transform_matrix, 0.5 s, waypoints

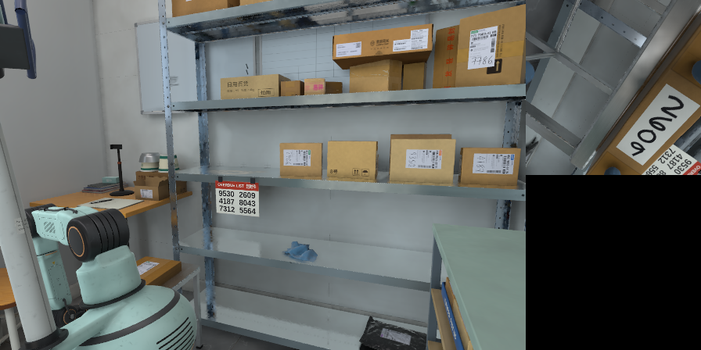R 330 -304 447, 10 -95 -29, 3 -29 96, 140, tips 0 -78 147, 68 38 147, -68 38 147. Base. Camera -786 551 1169, 44 -89 -15, -90 -44 -2
matrix: 0.995 0.030 0.096 0.330 0.101 -0.290 -0.952 -0.304 -0.001 0.957 -0.292 0.447; gripper: 0.140; thumb: 0.000 -0.078 0.147; index: 0.068 0.038 0.147; middle: -0.068 0.038 0.147
base: 0.000 0.000 0.000

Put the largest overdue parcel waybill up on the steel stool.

matrix: 0.995 0.029 0.097 0.334 0.101 -0.291 -0.951 -0.359 0.001 0.956 -0.293 0.458; index: 0.067 0.040 0.147; middle: -0.067 0.040 0.146
